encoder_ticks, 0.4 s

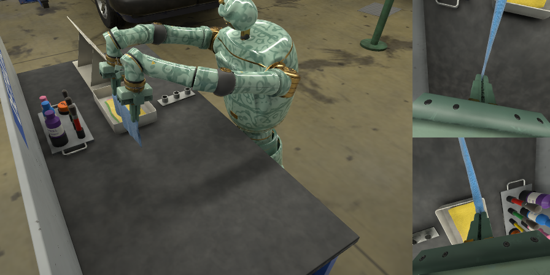R joints 121 10 -85 49 131 -121 -9, 682 -108 207, 18 0 -98, 98 -1 18, 3. L joints 123 5 -92 42 136 -118 -13, 685 94 206, 15 1 -99, -99 1 -15, 3. Torso joints 192. Base. Camera 953 991 885, -41 -64 -65, -85 53 0
3420,2158,1080,2604,3541,675,1947,3,3447,2110,1004,2530,3594,701,1896,3,192,0,0,2048

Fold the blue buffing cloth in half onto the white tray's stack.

3420,2155,1079,2600,3541,674,1946,5,3447,2111,1004,2531,3593,701,1896,5,192,-1,-101,2048
